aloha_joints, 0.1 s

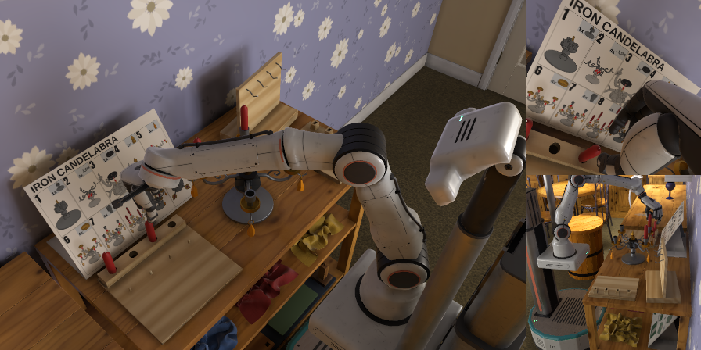R joints -33 19 89 -50 59 47, 658 294 163, 0 -2 -100, 98 -21 0, 21, tips 21 37 177, 22 96 178, 9 61 105, -14 57 94, -30 56 84. Torso joints 381. Base. Camera -103 727 1154, 44 -53 -72, -76 -65 1
[-0.581, 0.328, 1.556, -0.879, 1.023, 0.816, 0.15, 0.021, 0.037, 0.177, 0.022, 0.096, 0.178, 0.009, 0.061, 0.105, -0.014, 0.057, 0.094, -0.030, 0.056, 0.084, 0.381, 0.000, 0.000, 0.000]

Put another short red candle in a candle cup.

[-0.580, 0.328, 1.577, -0.875, 0.990, 0.846, 0.15, 0.022, 0.037, 0.177, 0.021, 0.095, 0.178, 0.009, 0.062, 0.104, -0.014, 0.057, 0.094, -0.030, 0.056, 0.084, 0.381, 0.000, 0.000, 0.000]
